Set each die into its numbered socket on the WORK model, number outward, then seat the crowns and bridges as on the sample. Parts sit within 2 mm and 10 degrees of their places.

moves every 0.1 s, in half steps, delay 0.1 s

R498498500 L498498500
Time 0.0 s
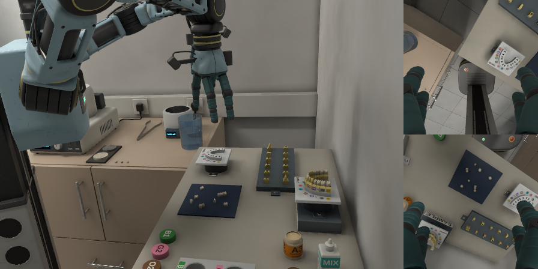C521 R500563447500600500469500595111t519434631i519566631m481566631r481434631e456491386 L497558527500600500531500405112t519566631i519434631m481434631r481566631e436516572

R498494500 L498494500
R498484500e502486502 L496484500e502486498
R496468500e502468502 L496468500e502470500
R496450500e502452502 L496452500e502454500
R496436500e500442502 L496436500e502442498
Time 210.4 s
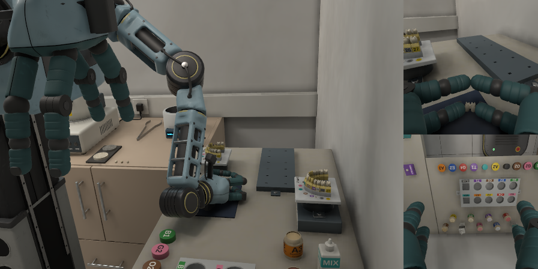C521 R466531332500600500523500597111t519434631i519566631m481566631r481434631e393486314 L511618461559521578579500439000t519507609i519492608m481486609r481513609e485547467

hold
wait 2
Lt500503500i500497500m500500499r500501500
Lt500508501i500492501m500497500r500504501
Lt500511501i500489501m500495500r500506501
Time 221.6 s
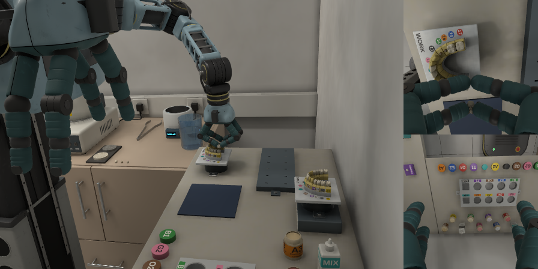C521 R466531333500600500523500597111t519434631i519566631m481566631r481434631e393486314 L505604489502600503592500461000t519508608i519492608m481490609r481510609e474516549

L500500532500550500500
L500500530500550500500
L500500530502550500500
L498500530502552500500
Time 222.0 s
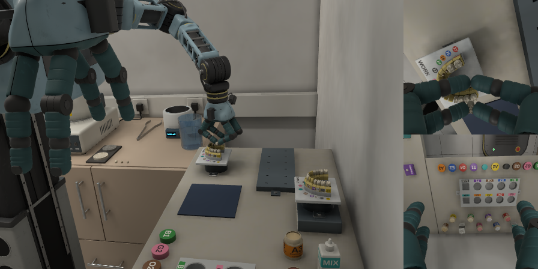C521 R466531333500600500523500597111t519434631i519566631m481566631r481434631e393486314 L505604493502600502578500437000t519508608i519492608m481490609r481510609e470515551

L498498530500552500500
L498498530500552500500
L498500528500552500500
L496500528500552498500
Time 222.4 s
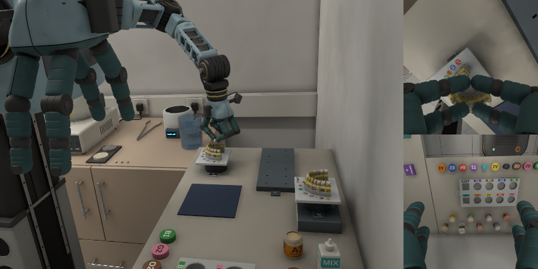C521 R466531333500600500523500597111t519434631i519566631m481566631r481434631e393486314 L505604498503600502557500418000t519508608i519492608m481490609r481510609e467514554

L495500526500550498500
L497502520500548500500
L497506512500544500500
L498512506500534500500
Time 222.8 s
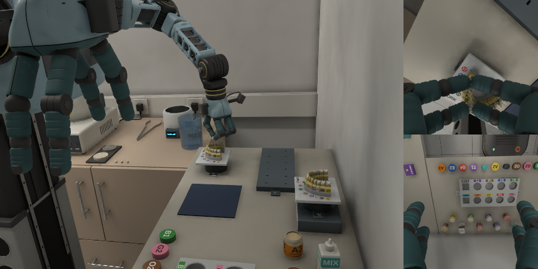C521 R466531333500600500523500597111t519434631i519566631m481566631r481434631e393486314 L505605501504600501536499407000t519508608i519492608m481490609r481510609e464513555

L498518502500522500500
L498520500
L498516500
L498510500
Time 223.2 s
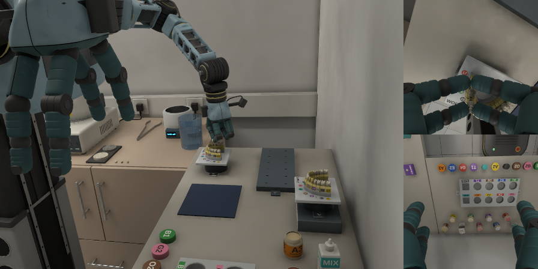C521 R466531333500600500523500597111t519434631i519566631m481566631r481434631e393486314 L505608501503600500524500403000t519508608i519492608m481490609r481510609e464514555

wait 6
L498500500
hold
hold
hold
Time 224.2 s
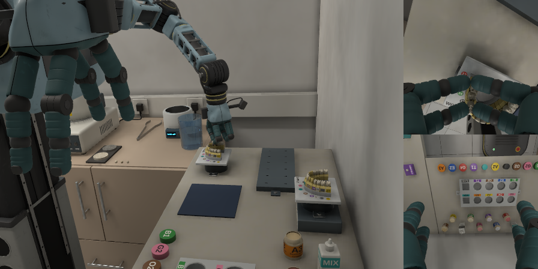C521 R466531333500600500523500597111t519434631i519566631m481566631r481434631e393486314 L505609501503600500524499403000t519508608i519492608m481490609r481510609e465514554

L498502500502500498500
L498504500
L498506500
L498506500
L498506500
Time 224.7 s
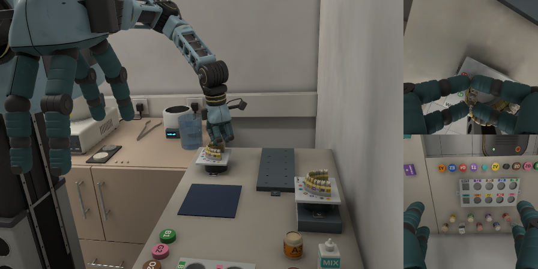C521 R466531333500600500523500597111t519434631i519566631m481566631r481434631e393486314 L505609501504600501524500403000t519508608i519492608m481490609r481510609e465515554

L498506500
hold
hold
hold
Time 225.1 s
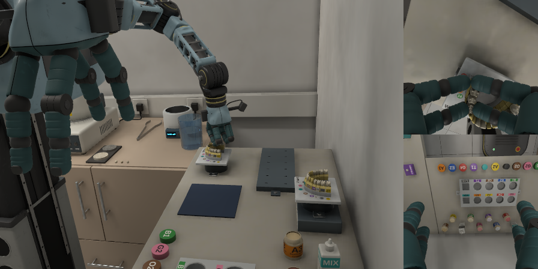C521 R466531333500600500523500597111t519434631i519566631m481566631r481434631e393486314 L505610501504600501524500403000t519508608i519492608m481490609r481510609e466515554

hold
Lt500502500i500498500m500499500r500501500
Lt500505501i500495501m500496500r500504500
Lt500507501i500493501m500495500r500505500
Lt500506500m500495500
hold
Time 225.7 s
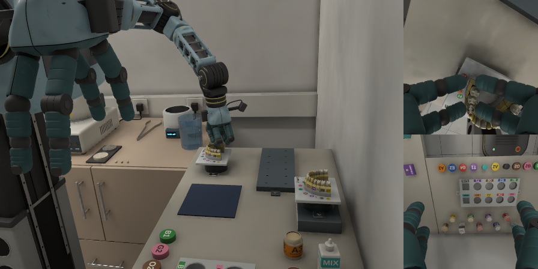C521 R466531333500600500523500597111t519434631i519566631m481566631r481434631e393486314 L505610501504600501524500403012t519514609i519486609m481486609r481514609e466515554

hold
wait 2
L500496500
L500490500
L498476500
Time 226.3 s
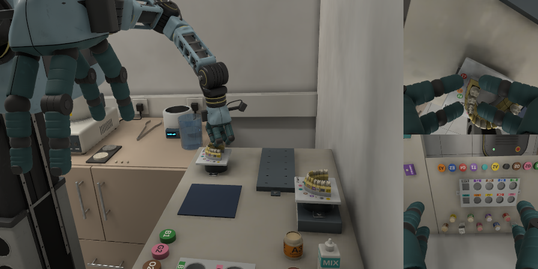C521 R466531333500600500523500597111t519434631i519566631m481566631r481434631e393486314 L505610501504600501524500403015t519516609i519485609m481484609r481515609e466515554

L498464500
L498454500
L498452502
L498460502
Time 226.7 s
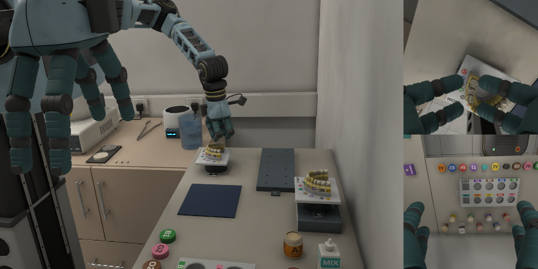C521 R466531333500600500523500597111t519434631i519566631m481566631r481434631e393486314 L505604501504600501524500403015t519516609i519485609m481484609r481515609e463513555

L498472500
L498484500
hold
hold
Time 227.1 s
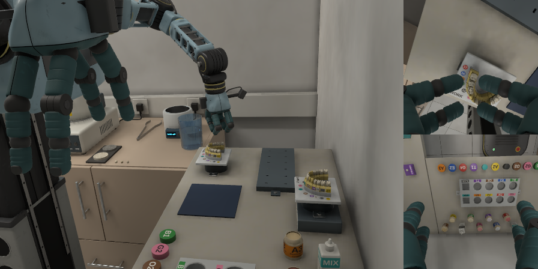C521 R466531333500600500523500597111t519434631i519566631m481566631r481434631e393486314 L505600501504600501524500403015t519516609i519485609m481484609r481515609e462512556

hold
hold
L500496500t500511502i500489502m500490502r500511502
L502490500t500522512i500476513m500477514r500524514
L506478498t500529520i500466521m500466522r500535522
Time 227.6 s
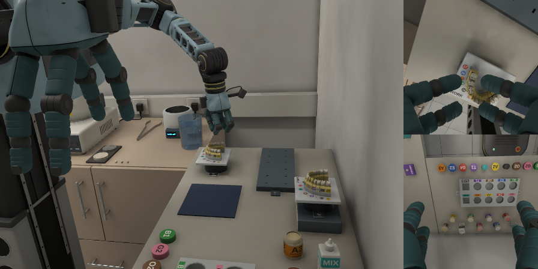C521 R466531333500600500523500597111t519434631i519566631m481566631r481434631e393486314 L505600501504600501524500403033t519526613i519476613m481476613r481524613e462512556

L512464497t500538518i500461518m500461518r500539518
L516452495t500528510i500470509m500469509r500530509
L520444495i500481502m500481502r500518502
L522440495t500507500
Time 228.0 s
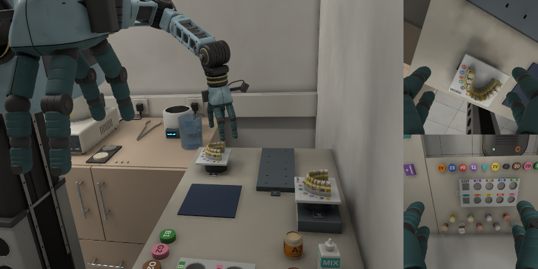C521 R466531333500600500523500597111t519434631i519566631m481566631r481434631e393486314 L508593500504600501524500403110t519563631i519437631m481437631r481563631e461511556

L522438493t500503500r500503500
L522438493
L522438493
L522440495
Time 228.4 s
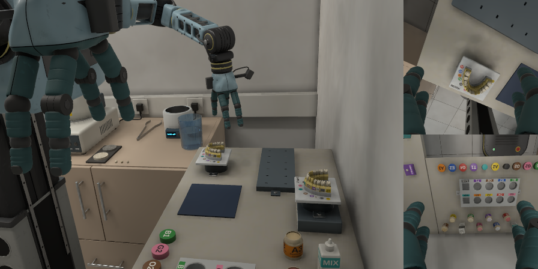C521 R466531333500600500523500597111t519434631i519566631m481566631r481434631e393486314 L511584499504600501524500403112t519566631i519434631m481434631r481566631e462510556

L518446495
L514458495
L508472498
hold
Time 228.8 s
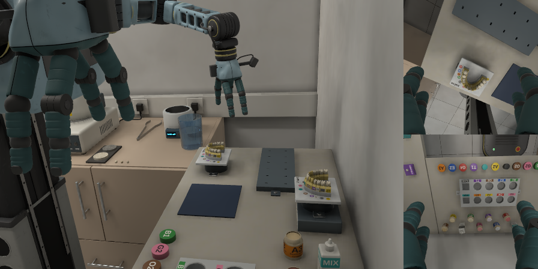C521 R466531333500600500523500597111t519434631i519566631m481566631r481434631e393486314 L514576498504600501524500403112t519566631i519434631m481434631r481566631e463509556

hold
hold
hold
hold
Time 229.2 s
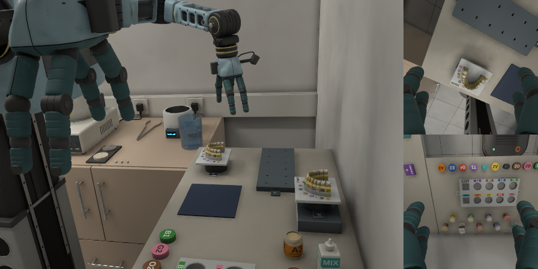C521 R466531333500600500523500597111t519434631i519566631m481566631r481434631e393486314 L514576498504600501524500403112t519566631i519434631m481434631r481566631e463509556

hold
hold
hold
hold
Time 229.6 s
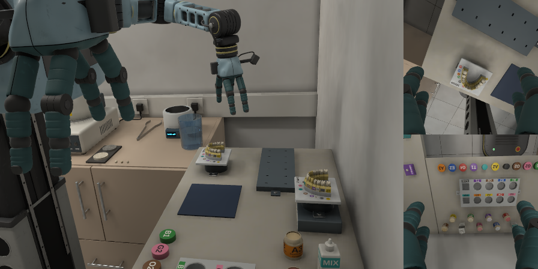C521 R466531333500600500523500597111t519434631i519566631m481566631r481434631e393486314 L514576498504600501524500403112t519566631i519434631m481434631r481566631e463509556

hold
hold
hold
hold
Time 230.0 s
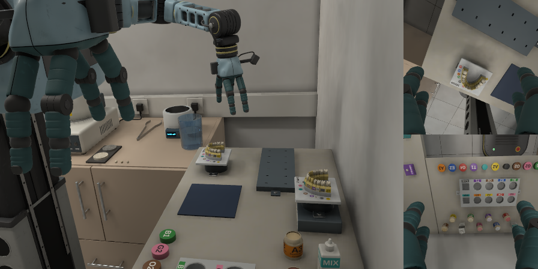C521 R466531333500600500523500597111t519434631i519566631m481566631r481434631e393486314 L514576498504600501524500403112t519566631i519434631m481434631r481566631e463509556

done
